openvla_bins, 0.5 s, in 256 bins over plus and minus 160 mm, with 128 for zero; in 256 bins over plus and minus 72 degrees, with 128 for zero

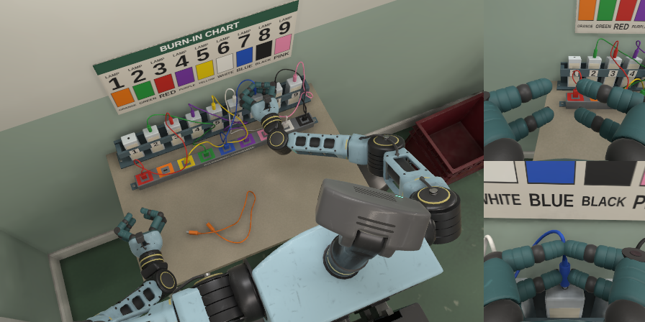R 34 -242 1380, -36 -85 39, 93 -35 11, 0, tips 19 -6 108, 19 6 107, -19 11 108, -19 -10 107. L -288 137 1202, -37 -80 47, 93 -34 14, 22, tips 19 19 109, 19 -19 109, -19 -19 109, -19 19 109. Base. Camera 2125, -1 -41 -91

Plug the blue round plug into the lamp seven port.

128 131 134 128 128 128 0 128 129 127 128 128 128 128 128 128 128 129 128 128 128 128 128 128 128 51 128 128 128 128 128 128 128 128 128 128 128 128 128 128 128
